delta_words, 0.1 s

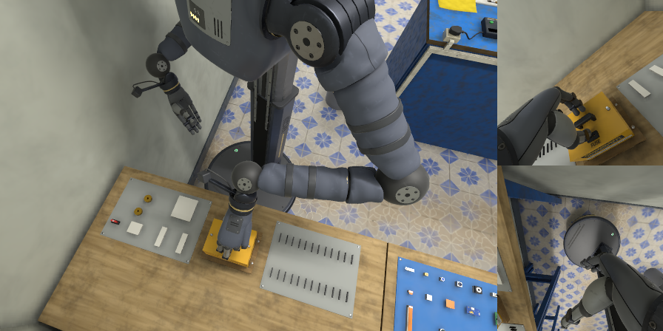R -200 776 526, 61 37 -70, -21 93 31, 96, tips 15 -12 123, 21 106 124, 4 106 125, -13 107 122, -28 104 102. L -57 737 134, -2 100 -3, 31 3 95, 34, tips 15 -23 125, 23 -71 126, 6 -71 126, -10 -40 62, -22 -40 56. Base. Camera 847, -1 90 44, 100 1 0

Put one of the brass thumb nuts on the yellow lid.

L right 0 open 1t500501500i500500500m500500500r500500502l500500501 B500500500
